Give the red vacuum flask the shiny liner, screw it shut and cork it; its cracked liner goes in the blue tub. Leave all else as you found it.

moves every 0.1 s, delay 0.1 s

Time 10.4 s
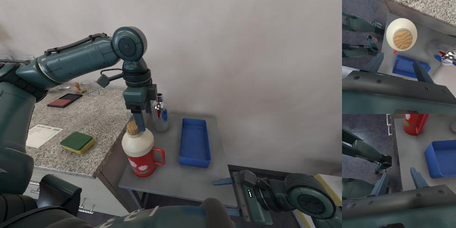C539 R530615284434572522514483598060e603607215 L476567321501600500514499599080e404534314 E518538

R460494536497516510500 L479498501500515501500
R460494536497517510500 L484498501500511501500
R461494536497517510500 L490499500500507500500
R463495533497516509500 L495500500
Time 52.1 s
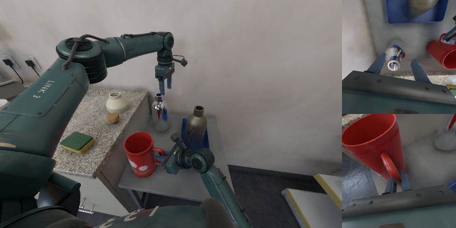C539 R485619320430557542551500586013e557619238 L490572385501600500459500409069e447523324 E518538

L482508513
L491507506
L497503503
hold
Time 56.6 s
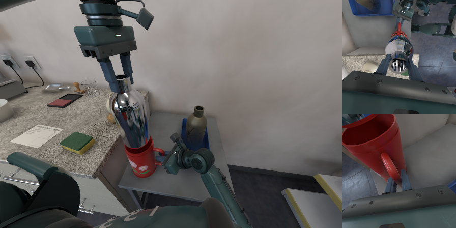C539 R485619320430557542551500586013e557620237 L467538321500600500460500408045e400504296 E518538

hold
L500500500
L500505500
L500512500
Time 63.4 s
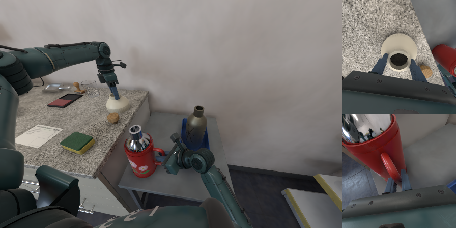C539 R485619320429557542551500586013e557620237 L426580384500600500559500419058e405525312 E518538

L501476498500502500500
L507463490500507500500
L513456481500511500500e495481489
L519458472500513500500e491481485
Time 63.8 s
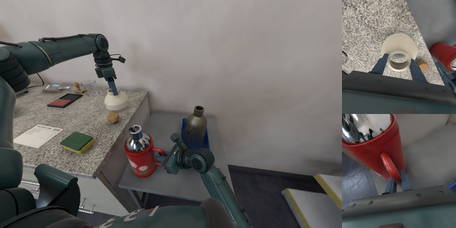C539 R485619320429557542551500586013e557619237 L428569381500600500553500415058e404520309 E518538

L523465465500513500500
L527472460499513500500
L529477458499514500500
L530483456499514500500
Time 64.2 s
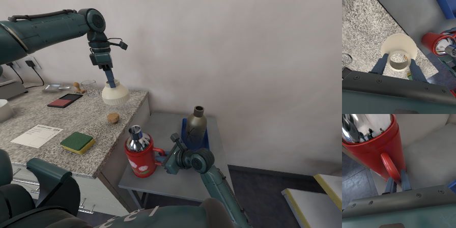C539 R485619320429557542551500586013e557620237 L438554365500600501535501406058e399516303 E518538

L531487454499513500500e492495489
L531492454499513499500e494494490
L532497453499513499500
L532502453499513500500
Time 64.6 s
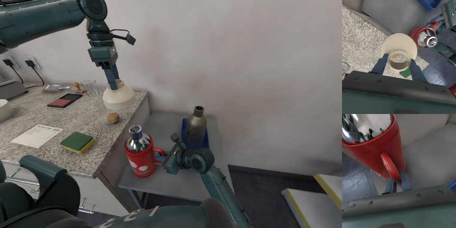C539 R485619320429557542551500586013e557620238 L451549346500600501515501401058e396514299 E518538

L532507454499514500500
L531514456499514499500
L528520460499512499500
L519528473499509499500e502501503
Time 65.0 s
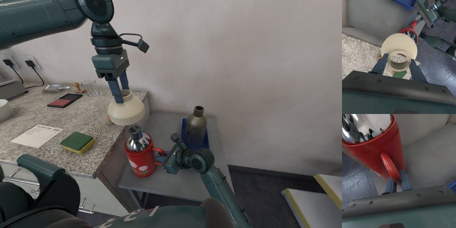C539 R485619320429557542551500586013e557620238 L464553327500600501495501400058e396513299 E518538

L510534487499505500500
L503537496
L501536499
L500530500500500499500
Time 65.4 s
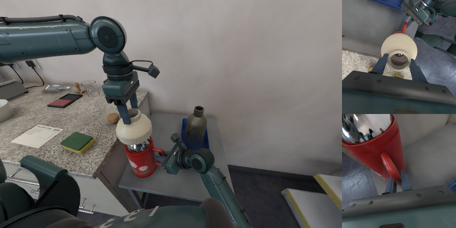C539 R485620320429557542551500586013e557620237 L467568321499600500489500401058e396517301 E518538

L500524500
L500518500
L500514500
L500511500
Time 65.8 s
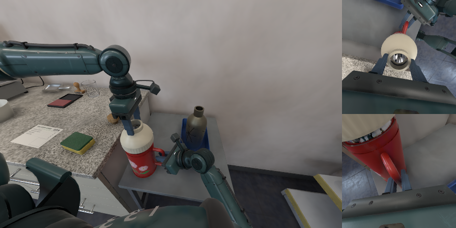C539 R485620320429557542551500586013e557620237 L468577321500600500489500401058e395520302 E518538

L500508500
L500504500
hold
hold
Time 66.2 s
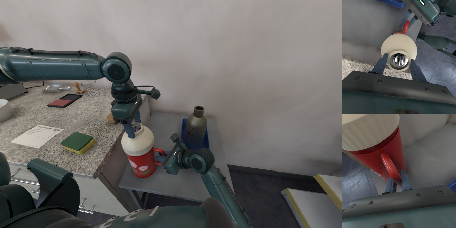C539 R485620320430557542551500586013e557620237 L467580321500600500489500401057e395521302 E518538

L500502500500508500500e501498499
L500503500500517500500
L501503500500527500500
L501503500500535501500
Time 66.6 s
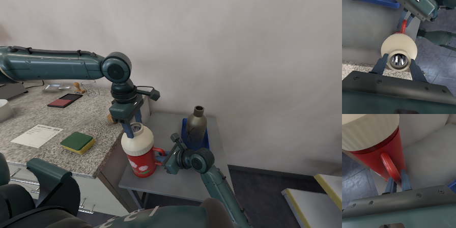C539 R485619320430557542551500586013e557620238 L467580321500600500467500406057e395521302 E518538

L501503500500545501500
L500503500500553500500e500503501
L500503500500556500500
L500503500500556501500
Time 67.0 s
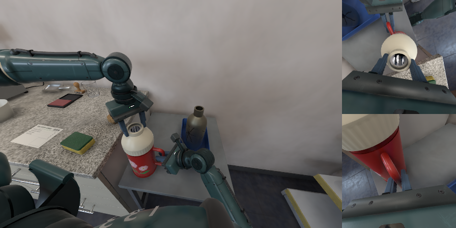C539 R485620320430557542551500586013e557620237 L467580321501600500413500451057e395523303 E518538

L501503501500556501500
L501503501501556501500e501503502
L500503500501556501500
L500503500501556501500
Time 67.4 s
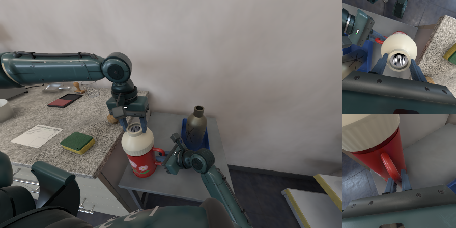C539 R485619320429557542551500586013e557620237 L467580321500600500405500530057e395524303 E518538

L500503501500556501500e500503502
L501503501501556501500
L501503500501556501500
L501503500501557501500e501502502
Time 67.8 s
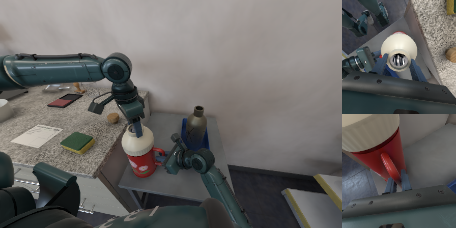C539 R485619320429557542551500586013e557620237 L467580321500600499457501590057e395526304 E518538

L500503501501557500500
L501503501501556500500
L501503500502556500500
L501503500502556500500e501502501
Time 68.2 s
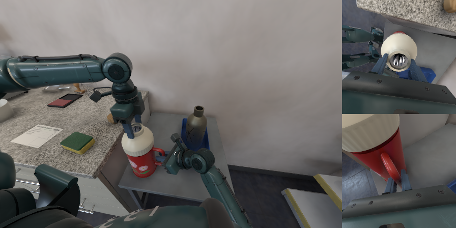C539 R485619320429557542551500586013e557620237 L467580321500600499537501593057e395528305 E518538

L501503500501556500500
L501503500501557499500
L501503500501557499500e499504500
L502503500501556499500
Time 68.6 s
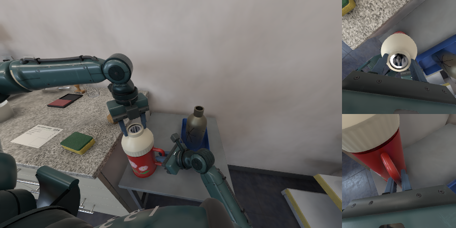C539 R485620320430557542551500586013e557620237 L467581321499600499593501537057e395529305 E518538

L502503499501556499500
L502503499500557499500e499503500
L501503500500557499500
L501503499500556500500
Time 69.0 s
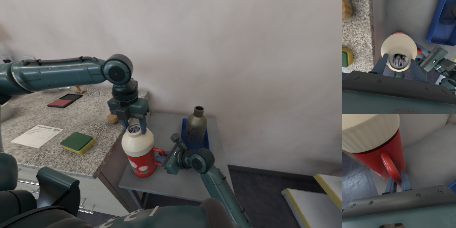C539 R485620320430557542551500586013e557620237 L467581321499600500590501457057e395530305 E518538

L501503499500556500500
L501502499500553500500e500502500
L501502500500534500500
hold
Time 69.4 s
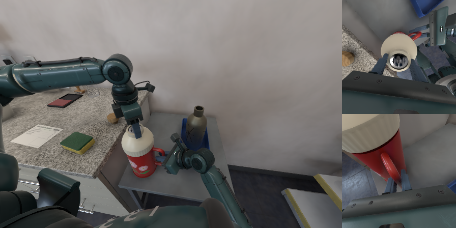C539 R485619320430557542551500586013e557620238 L467580321500600500542500409057e395531305 E518538

hold
hold
L500500500500500500500
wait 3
L500500500500500500512
hold
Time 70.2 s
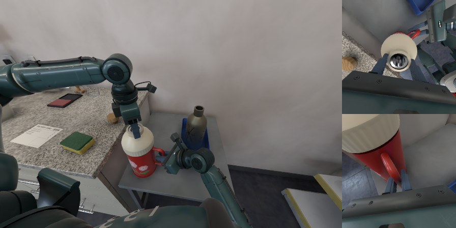C539 R485619320430557542551500586013e557619238 L467581321500600500541500409058e394531305 E518538

hold
hold
L500500500500492500500
L501502500500471500500
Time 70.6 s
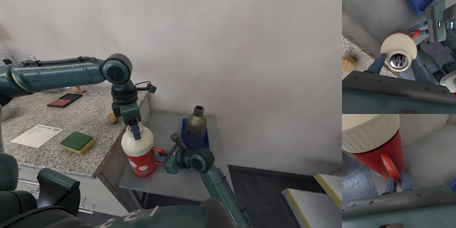C539 R485619320430557542551500586013e557619238 L467581321500600500545500411069e394531305 E518538

L501502500500453500500
L500501500500446500500e500496499
L500500500500445500500
L500500500500445499500
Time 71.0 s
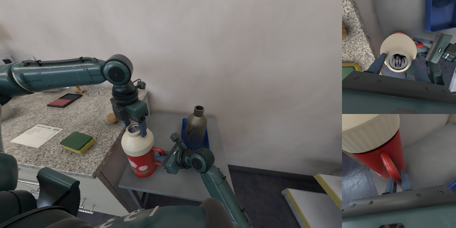C539 R485619320430557542551500586013e557619238 L468581321500600500594500465069e395530305 E518538

L500501500500444499500e499496498
L500500500500444500500
L500499500500445500500
L500500500500445500500
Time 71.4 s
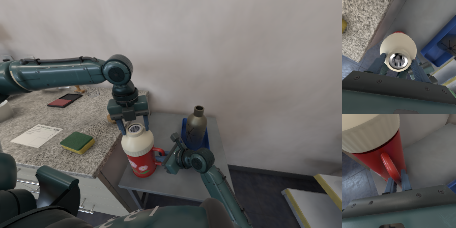C539 R485619320430557542551500586013e557619238 L468581321500600500589500545069e395529305 E518538

L500500500500444500500e500495499
L500500500500444500500
L500500500500445499500
L500501500500445499500e499497498
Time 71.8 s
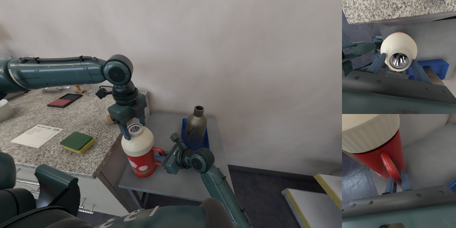C539 R485619320430557542551500586013e557619238 L467581321500600500528500596069e395528304 E518538

L500500500500445500500
L500500500500444500500
L500500500500444500500e500496499
L499500500500445499500
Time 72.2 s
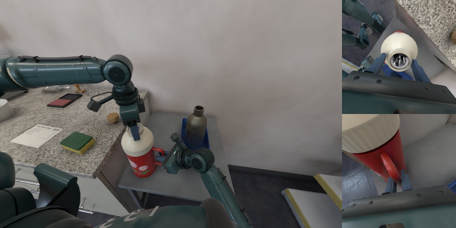C539 R485619320430557542551500586013e557619238 L468581321500600500448500586069e395526304 E518538

L500500500500445499500
L500500500500444499500e500495498
L500500500500444500500
L500500500500444500500
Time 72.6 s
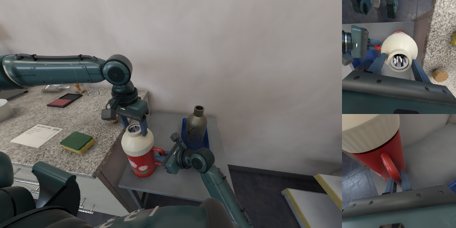C539 R485619320430557542551500586013e557619238 L467581321500600501402500521069e395524303 E518538

L500500500500445499500e500495498
L500500501500445499500
L500500500500445500500
L500500500500444500500
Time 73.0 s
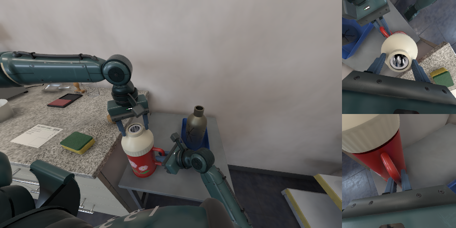C539 R485619320430557542551500586013e557619238 L467581321500600500418500442069e395523303 E518538

L500500500500444499500e499494497
L500500500500445499500
L500500500500453500500
L500500500500474500500
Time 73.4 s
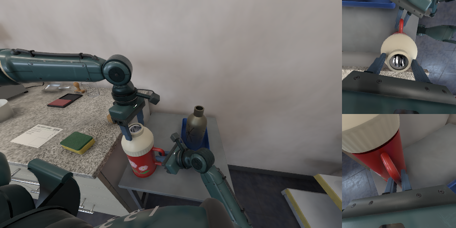C539 R485619320430557542551500586013e557619238 L467581321500600500482500402069e395521302 E518538

hold
hold
L500500500500500500475
hold
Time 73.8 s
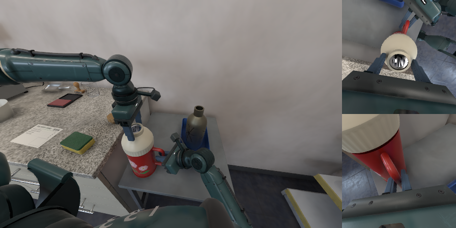C539 R485619320430557542551500586013e557619238 L467581321500600500489500401066e395521302 E518538

hold
hold
L500500501501509500500
L500501500501530500500
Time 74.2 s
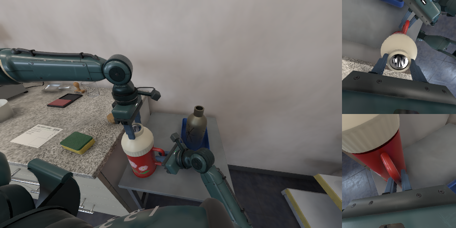C539 R485619320430557542551500586013e557619238 L467581321500600500485500401057e395521303 E518538

L500501500501548500500e499502500
L500501500501555500500
L500501501500556500500
L500501501500556500500
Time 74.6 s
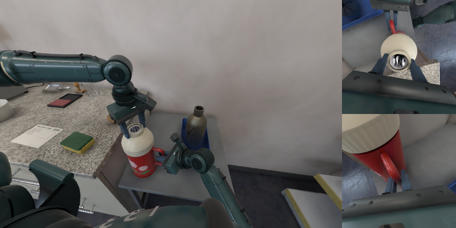C539 R485619320430557542551500586013e557620238 L467581321500600500421500439057e395523303 E518538

L501501501500556500500e500503501
L501501501501556500500
L501501500500556500500
L500501501500556500500e500503501
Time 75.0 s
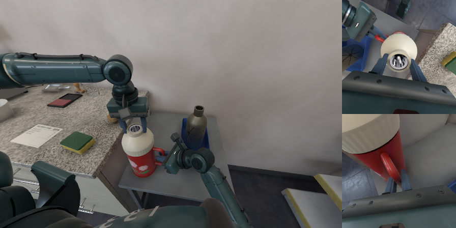C539 R485619320430557542551500586013e557620237 L467581321500600500401500517057e395525304 E518538

L500501500500556500500
L501501500500556500500
L501501500501556500500e500503501
L501501500500556500500
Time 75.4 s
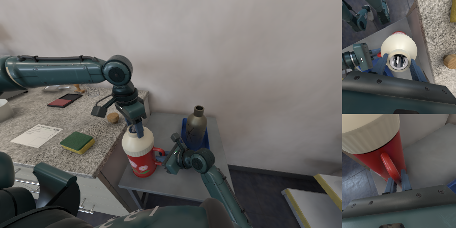C539 R485619320429557542551500586013e557620237 L467581321500600500446500584057e395526304 E518538

L501501500500556500500
L501501500500556500500
L501501500501556500500e499502500
L501501500501556500500
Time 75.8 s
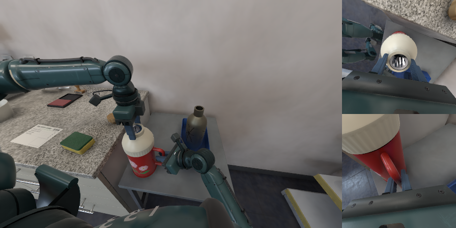C539 R485619320429557542551500586013e557620237 L467582321500600500525500597057e395528304 E518538

L501501500501556500500
L501501500501556500500e499502500
L501501500501556500500
L501501500501557500500
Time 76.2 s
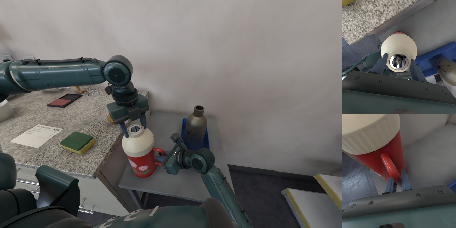C539 R485619320429557542551499586013e557620237 L467582321500600500588500547057e395529305 E518538

L501501500500557500500
L501501500500556500500e500502501
L501501499500556500500
L501501499501556500500
